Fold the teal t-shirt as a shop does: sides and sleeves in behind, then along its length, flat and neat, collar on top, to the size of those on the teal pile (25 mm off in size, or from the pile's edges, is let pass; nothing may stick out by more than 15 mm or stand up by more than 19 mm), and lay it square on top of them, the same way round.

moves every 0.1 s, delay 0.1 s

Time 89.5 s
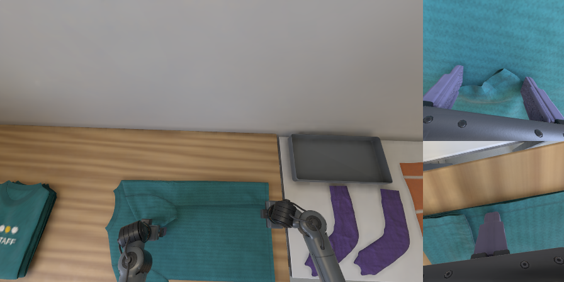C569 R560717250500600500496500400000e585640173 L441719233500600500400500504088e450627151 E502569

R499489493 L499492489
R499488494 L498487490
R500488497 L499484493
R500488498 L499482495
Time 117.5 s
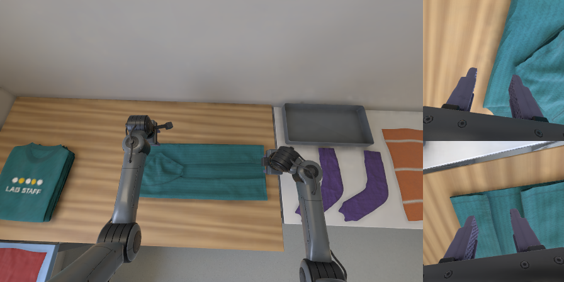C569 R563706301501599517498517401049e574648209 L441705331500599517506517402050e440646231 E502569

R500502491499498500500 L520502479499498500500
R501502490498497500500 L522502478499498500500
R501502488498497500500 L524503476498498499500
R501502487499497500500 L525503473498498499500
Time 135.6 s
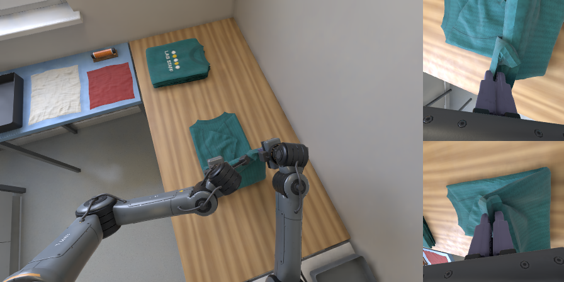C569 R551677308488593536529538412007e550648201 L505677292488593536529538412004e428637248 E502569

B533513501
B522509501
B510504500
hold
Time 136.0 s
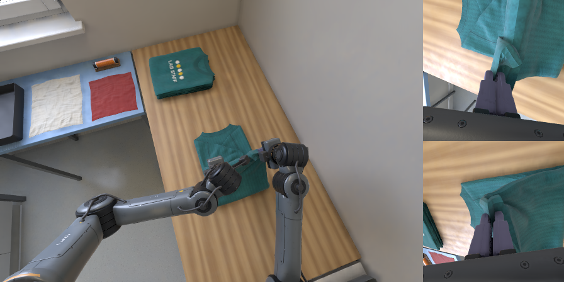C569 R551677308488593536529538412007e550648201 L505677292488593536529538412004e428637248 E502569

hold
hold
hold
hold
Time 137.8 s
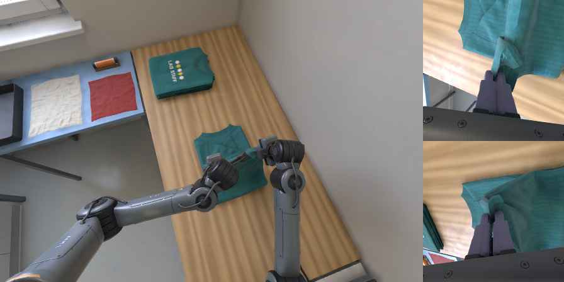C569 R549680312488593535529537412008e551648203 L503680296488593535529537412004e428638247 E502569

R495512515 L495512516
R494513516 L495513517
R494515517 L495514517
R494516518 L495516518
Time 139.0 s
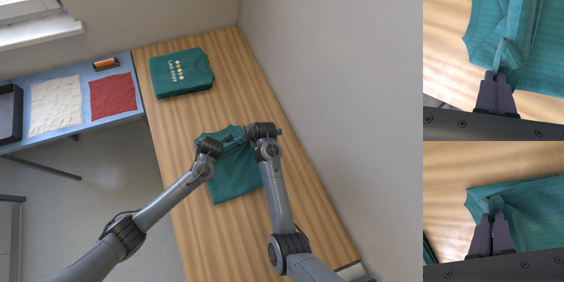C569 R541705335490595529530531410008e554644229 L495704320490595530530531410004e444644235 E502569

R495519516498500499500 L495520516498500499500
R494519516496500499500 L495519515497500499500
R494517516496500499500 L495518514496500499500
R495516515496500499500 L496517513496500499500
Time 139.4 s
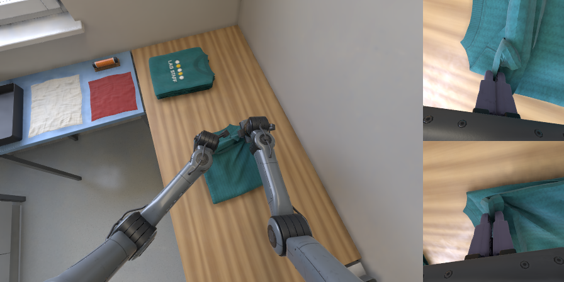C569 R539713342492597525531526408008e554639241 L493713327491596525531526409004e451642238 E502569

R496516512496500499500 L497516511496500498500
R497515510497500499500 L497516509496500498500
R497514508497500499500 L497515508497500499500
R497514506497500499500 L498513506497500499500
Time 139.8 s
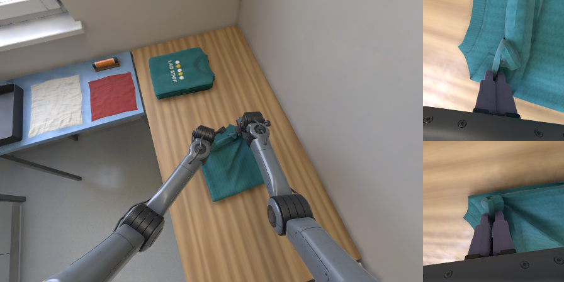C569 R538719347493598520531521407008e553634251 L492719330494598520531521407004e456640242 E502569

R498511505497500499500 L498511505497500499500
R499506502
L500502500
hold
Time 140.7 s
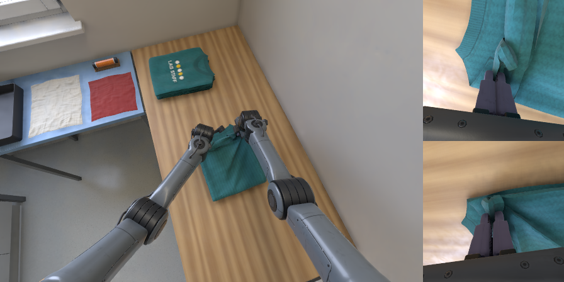C569 R537723348494598517531517407007e552626260 L492723332494598517531517407004e459637247 E502569

hold
L500500499
hold
L500500500
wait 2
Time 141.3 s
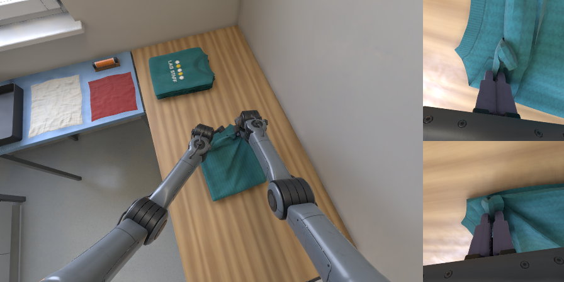C569 R537723348494598517531517407007e552626260 L492723332494598517531518407004e459637247 E502569

hold
R501500498500500500540 L500500499500500500540
R502500497500500500540 L501500498500500500540
R502500497500500500540 L501499497500500500540
R501498498500500500540 L500498498500500500540
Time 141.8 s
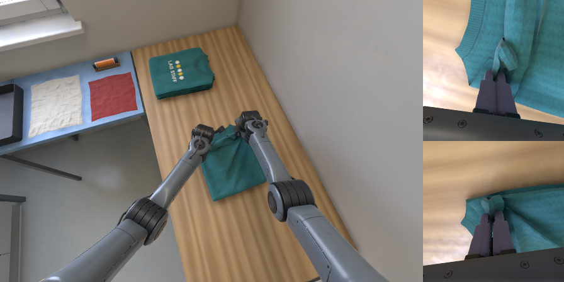C569 R538723347494598516531517407007e553628258 L492723331494598517531517407004e458637246 E502569

R500496499500500500540 L500497499500500500540
R500496498500500500540 L500495499500500500540
R501495498500500500540 L501494498500500500540
R501493498500500500540 L501493497500500500529
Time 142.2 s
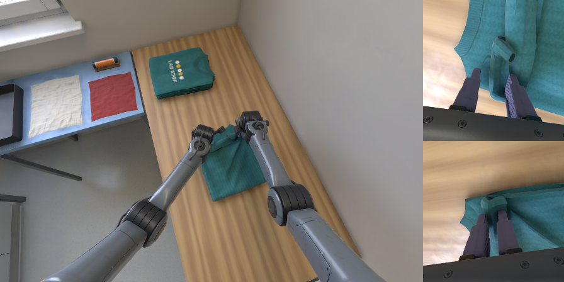C569 R538721347494598517531518407031e553630255 L492721331494598517531518407044e458638244 E502569

R501492498500500500536 L501493497
R501493498e497504494 L501493497
R500494498 L501493498
R499495498 L501495498
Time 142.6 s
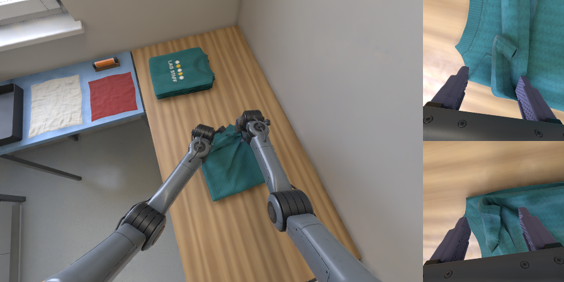C569 R538718346494598517531518407074e552633252 L493718329495598517531518407074e457639243 E502569

hold
L500499500
hold
hold
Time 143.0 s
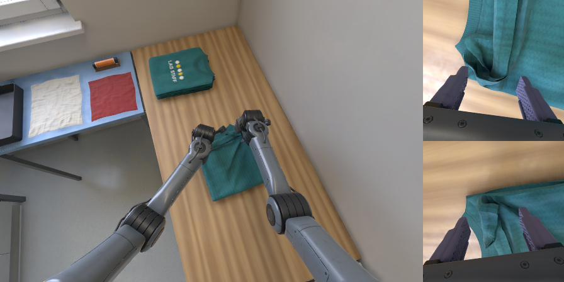C569 R538717345494598517531518407074e552633251 L493717329495598517531518407074e456640242 E502569

hold
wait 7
R500498496500500500460 L503498497500500500460
R500495491501500500460 L507495494501500500460e495504495
R500495486502500501460 L509495491502500501460
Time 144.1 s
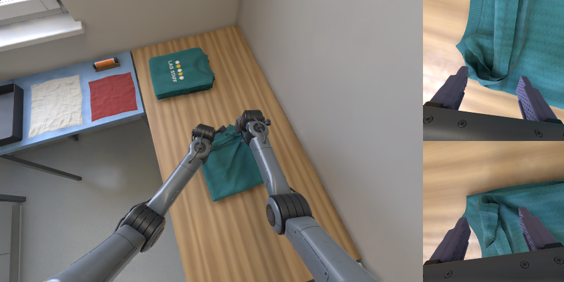C569 R538716344494598517531518407074e552635248 L494716328495598517531518407074e456640241 E502569

R499496485503500501500 L508497489503500501500
R500498486503500501460 L509497489503500501460
R502499486503500501460 L508499489503500501460
R503502485502500501462 L507503488502500501466
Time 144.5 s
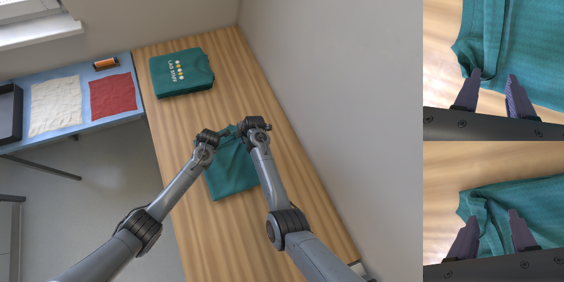C569 R538715339493598521531522407038e553640240 L497715324493598521531522407033e454642239 E502569

R504506485 L505507486
R504511489 L504510489
R503514492 L502513493
R502514496 L502513497
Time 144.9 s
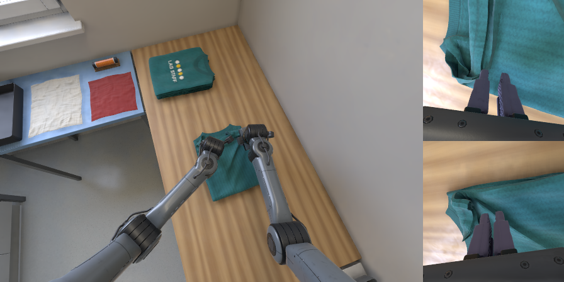C569 R540717333492597522531524408002e554643233 L499717319492597522531524408010e453643235 E502569

R501513498 L501513499
R500511500 L500511500
R500510501 L499509500
L500506500
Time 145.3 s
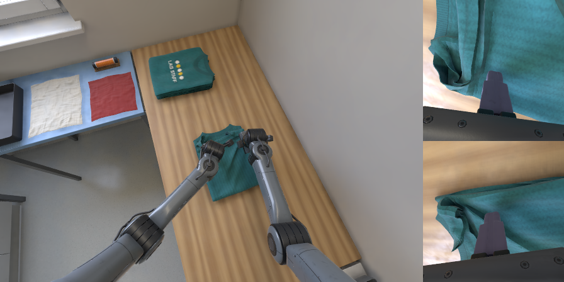C569 R540723332492597522531524408000e554643233 L500723318492597522531524408000e455643235 E502569

R500501500
hold
hold
hold
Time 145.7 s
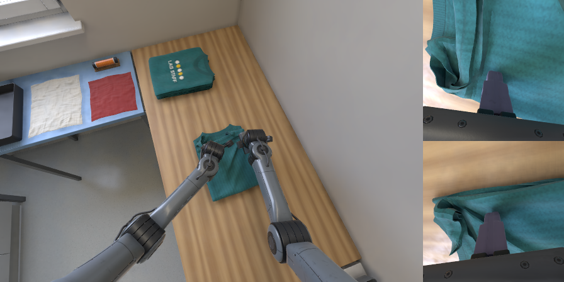C569 R540724332492597522531524408000e554643234 L500724318492597522531524408000e456642236 E502569

hold
hold
hold
L499501500
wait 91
L500499500
hold
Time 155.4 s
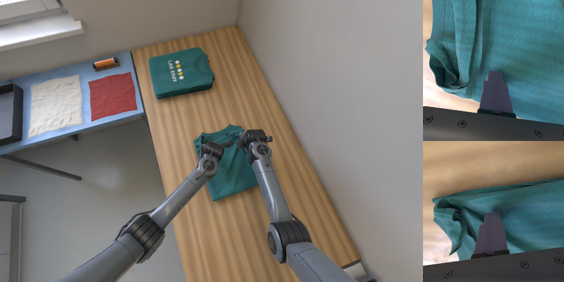C569 R540724332492597522531524408000e554643234 L500724318492597522531524408000e456642236 E502569

Re497506497 Le496507499
Re497511496 Le494512498
R499499500e500514495 Le494514498
Re501515496 L500499500e495515498
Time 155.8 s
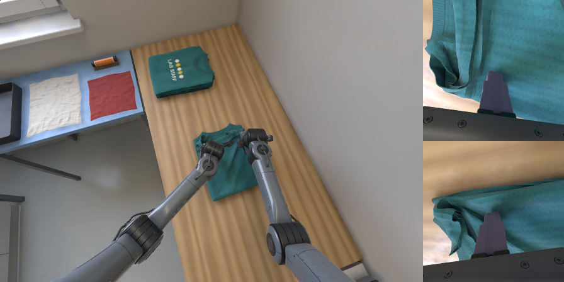C569 R540721332492597523531524408000e553643233 L500721318492597522531524408000e454643235 E502569

Re500517495 Le494517498
Re500519495 Le494518499
Re501520495 Le494520500
Re501522496 Le493521500
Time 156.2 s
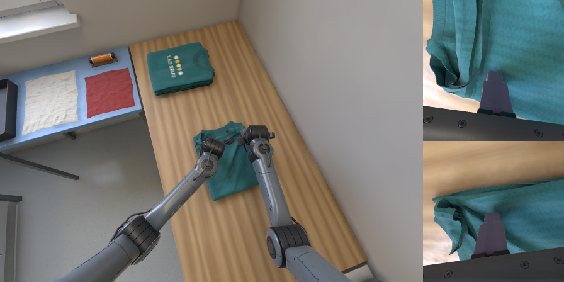C569 R540714332492597522531524408000e553643231 L500714318492597523531524408000e452642235 E502569

Re501522496 Le493521501
Re501521497 Le494520502
Re501521498 Le494520503
Re501521498 Le494520503
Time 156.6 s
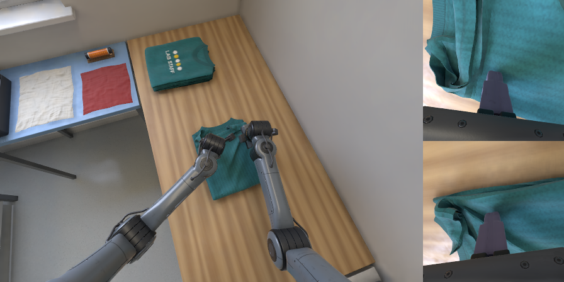C569 R540704332492597523531524408000e554644229 L500704318492597522531524408000e449644236 E502569

Re501520499 Le495519503
R500501500500500500500e501518499 Le495517503
R500501500e501516500 Le496515503
Re500513500 L500501500e497513503
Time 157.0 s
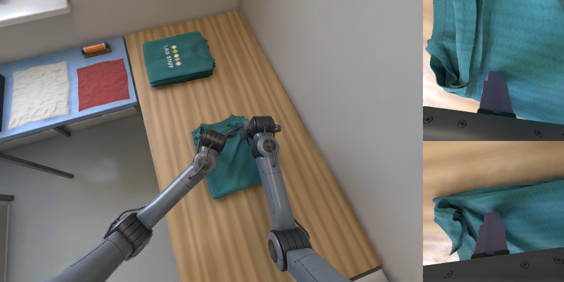C569 R540697332492597523530524408000e554644229 L500697318492597523531524408000e447642237 E502569

Re500511501 Le498510502
Re500508501 Le498508502
R500501500
hold
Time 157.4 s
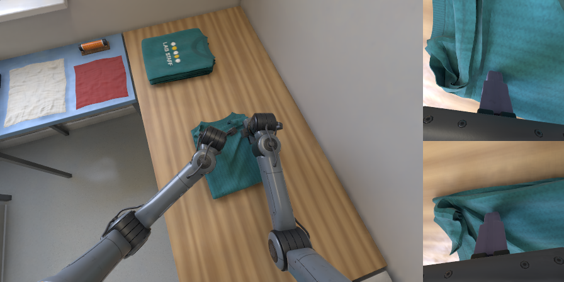C569 R540692332492597523530524408000e555644229 L500692318492597522531524408000e445643238 E502569

L500501500
hold
hold
hold
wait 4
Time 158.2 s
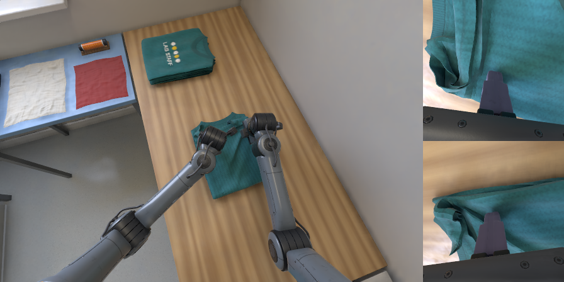C569 R540693332492597523531524408000e554644229 L500693318492597522531524408000e446643238 E502569

R499500504 L499500503
R498501507 L497501507
R497501510 L497501511
R496501511 L497501511
R496500512 L496501511
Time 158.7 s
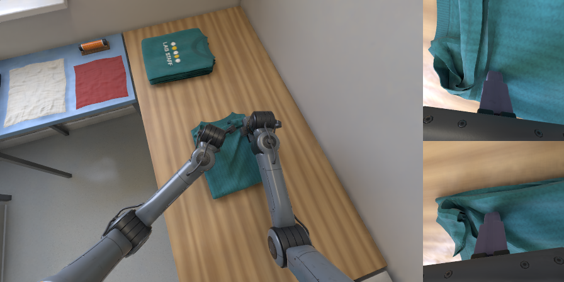C569 R539693335492597523530524408000e554643233 L499693321492597522531524408000e447642239 E502569

R496500512 L495501512
R496500514 L495500514
R495501515 L495500515
R495501516 L495500516
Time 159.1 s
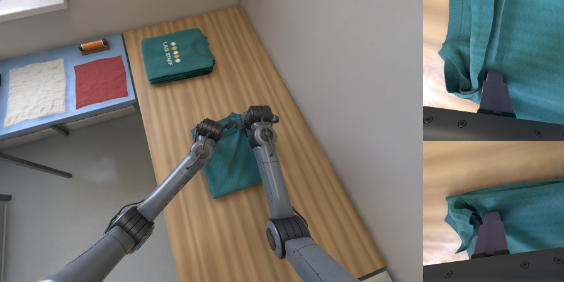C569 R537693341492597523531524408000e553640239 L497693327492597522531524408000e449641242 E502569

R495500516 L495500516
R494500517 L495500517
R494500517 L494500518501500500500
R495500518502500500500 L493501517502500500500
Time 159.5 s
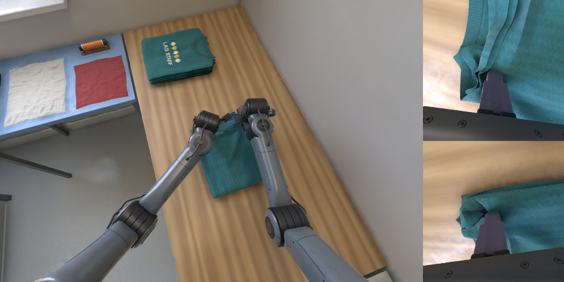C569 R534693348492597522531524408000e551636247 L494693334492597522531524408000e451639246 E502569

R496501518503500501500 L492501517503500501500
R496502518504500501500 L491502516504500501500
R496502518504500501500 L490502517504500501500
R495501518503500501500 L491501518503500501500
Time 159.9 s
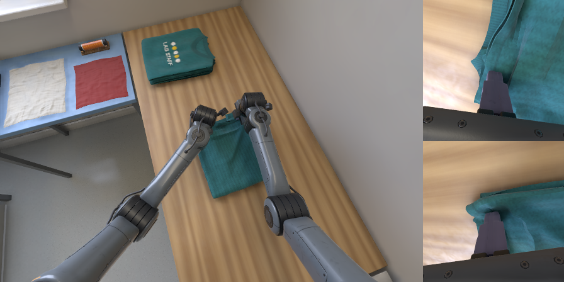C569 R533694356491596527530528409000e550632253 L491694342491596527531528409000e451637249 E502569

R495498519502500501500 L493499518
R495496516 L495496515
R496494511 L497494511
R498493506 L498492506
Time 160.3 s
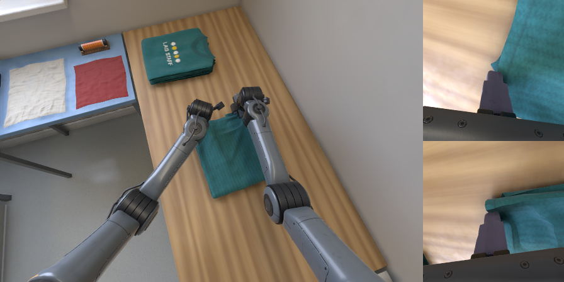C569 R531693363490595529530531410000e550627258 L488693348491595529530530410000e452635252 E502569

R499490503 L499490503
R500488502 L499488502
R500486502 L499487502
R500486501 L500486501
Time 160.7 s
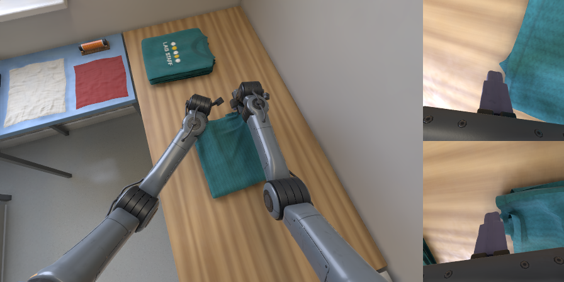C569 R530688365490595529530531410000e549626260 L487688350491595529530530410000e452634254 E502569

R500485501 L500485501
R500487500 L500486500
R500488500 L500488500
R500493500 L500493500
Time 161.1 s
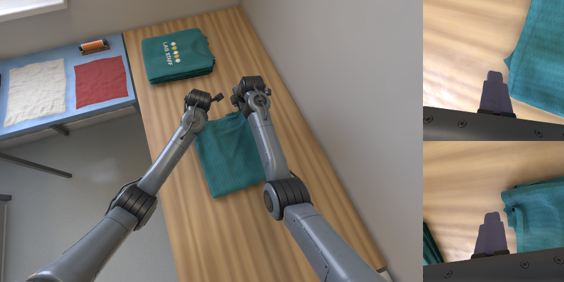C569 R530682365490595529530531410000e549626260 L487682351491595529530530410000e451633255 E502569

hold
L500500500
hold
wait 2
Re508502502
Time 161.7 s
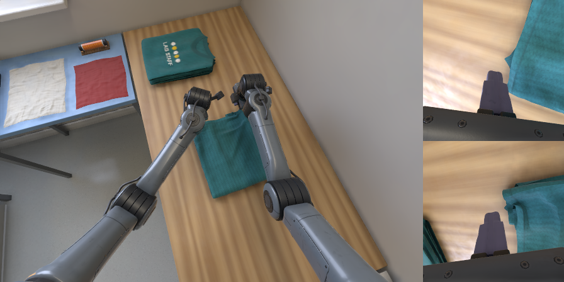C569 R530681365490595529530531410000e549626260 L487681351491595529530530410000e451633255 E502569

Re514501504
Re515498505
R500499501e514496506
Re513494508
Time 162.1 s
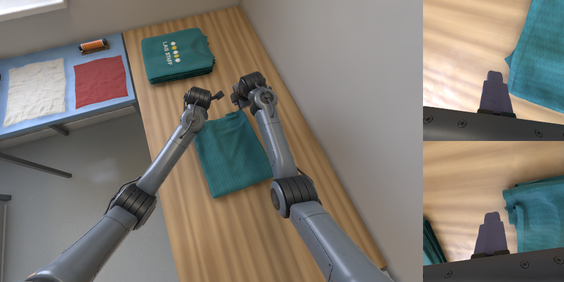C569 R530680365491595529530531410000e556625262 L487680351491595529530530410000e451633255 E502569

Re513492509
Re514490510
Re513489511
Re513487512
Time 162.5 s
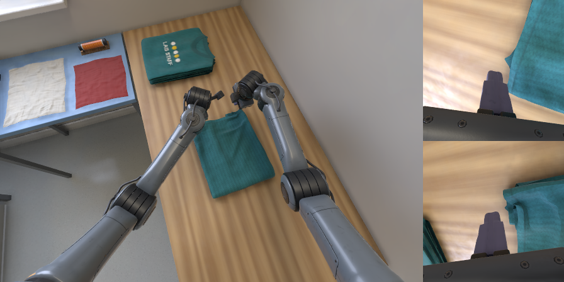C569 R530680365491595529530531410000e560622265 L487680351491595529530530410000e451633255 E502569

R500500499500502501540e512487511 L499499500501501501540
R500499497499507501540 L498498501501505503500
R499499494498513502540 L497498501501509504500
R497500493497515503540 L496497500501510504500
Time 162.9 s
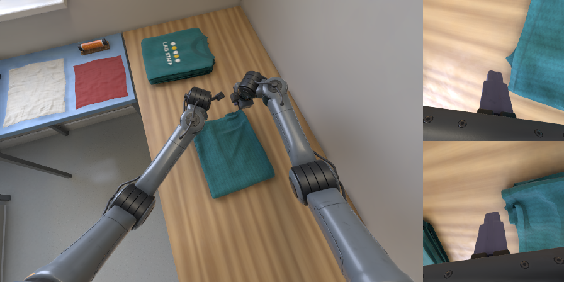C569 R530680364492595529520530407006e564619268 L487680351489595531522533408000e449633255 E502569

R498499493497516503538 L495497500501510505500
R499498493498516502500 L496496501501511505500
R499498492498516502500 L496496501501511505500
R498499491498515503500 L495497501501510505500
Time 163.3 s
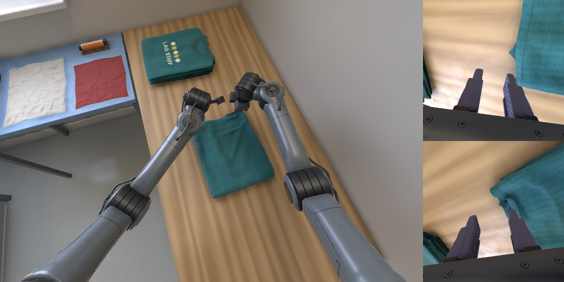C569 R529679361495596527495527404044e562623265 L485678351488593534505535406040e446634255 E502569

R497499491498515503500 L495496501501510504500
R498498492498516502500 L496495501501510504500
R498498491498516502500 L495496501501510505500
R497498490498515502500 L494496501501510505500
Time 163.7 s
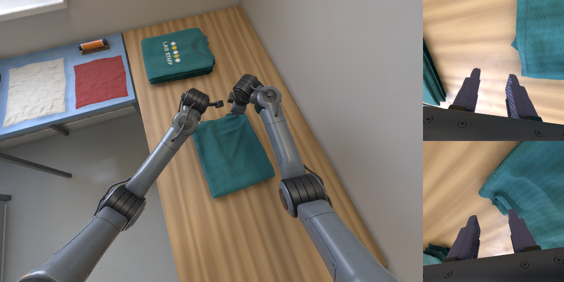C569 R528679357498597525471523407044e559626261 L482676352486592538488536408040e442634255 E502569

R496499490498515502500 L494495501502510504500
R496498490498516502500 L494495501501511505500
R496498489498516503500 L494495502501511505500
R497498489498515503500 L494495502501510504500
